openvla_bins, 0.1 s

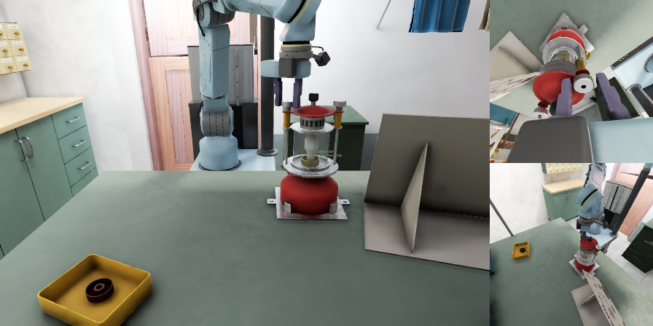R 108 -134 692, 3 93 37, -79 -21 57, 34. Base. Camera 405, -3 -92 -39

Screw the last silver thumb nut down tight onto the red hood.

129 127 130 128 90 113 122 128 128 128
